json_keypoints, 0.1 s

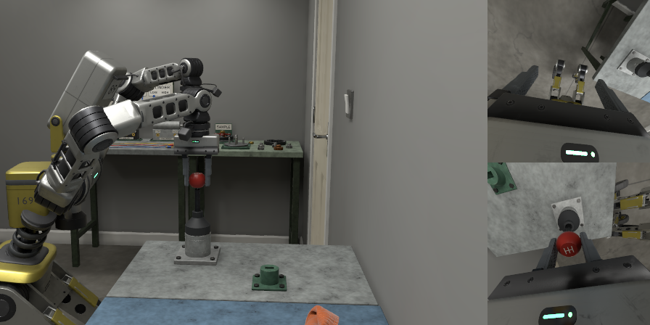R 407 -250 1008, 0 0 -100, -99 16 0, 43. L 402 89 1088, 0 0 -100, 0 -100 0, 110. Base. Camera 360 -1569 1294, 12 98 -18, 99 -12 1
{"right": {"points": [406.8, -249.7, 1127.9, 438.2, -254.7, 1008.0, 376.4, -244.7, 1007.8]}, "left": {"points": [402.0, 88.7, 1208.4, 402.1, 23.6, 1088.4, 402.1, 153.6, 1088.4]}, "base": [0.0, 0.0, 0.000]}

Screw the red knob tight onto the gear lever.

{"right": {"points": [407.0, -249.1, 1126.9, 430.5, -261.8, 1007.0, 384.4, -236.7, 1006.8]}, "left": {"points": [402.3, 88.9, 1208.2, 402.4, 23.8, 1088.2, 402.3, 153.8, 1088.1]}, "base": [-0.2, 0.0, 0.000]}
